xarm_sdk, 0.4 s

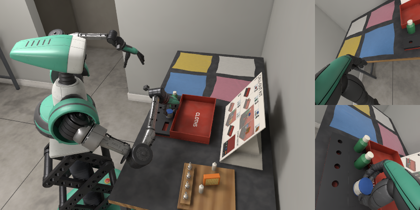R 523 -9 56, -1 0 -100, 89 45 -1, 36, tips 16 21 124, 24 71 126, 6 71 126, -10 43 56, -22 42 51. L 420 357 190, 0 0 -100, -100 1 0, 96, tips 15 12 123, 21 -106 124, 4 -106 125, -13 -107 122, -28 -104 102. Base. Camera 174 -1024 975, 21 75 -63, 95 -31 -5
right.set_servo_cartesian([523.1, -9.2, 56.1, -179.4, -0.2, 117.0])
right.set_gripper_position(315)
right.move_thumb(15.6, 20.7, 124.2)
right.move_index(23.7, 71.4, 125.9)
right.move_middle(6.3, 71.0, 125.5)
right.move_ring(-10.2, 42.9, 56.0)
right.move_little(-21.8, 41.6, 50.6)
left.set_servo_cartesian([419.8, 356.8, 189.9, 179.7, -0.2, -90.5])
left.set_gripper_position(850)
left.move_thumb(15.1, 12.0, 123.1)
left.move_index(21.1, -105.7, 124.2)
left.move_middle(4.0, -106.2, 125.3)
left.move_ring(-12.5, -106.9, 121.5)
left.move_little(-28.1, -104.4, 102.2)
base.move(0.0, 0.0, 0.0)

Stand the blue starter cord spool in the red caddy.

right.set_servo_cartesian([523.4, -9.0, 47.9, -179.4, -0.2, 117.0])
right.set_gripper_position(184)
right.move_thumb(16.9, 33.5, 121.5)
right.move_index(22.7, 64.4, 124.7)
right.move_middle(6.3, 65.6, 123.5)
right.move_ring(-10.6, 42.3, 55.8)
right.move_little(-21.1, 40.9, 51.0)
left.set_servo_cartesian([419.7, 356.7, 189.9, 179.7, -0.2, -90.5])
base.move(0.0, -0.2, 0.0)
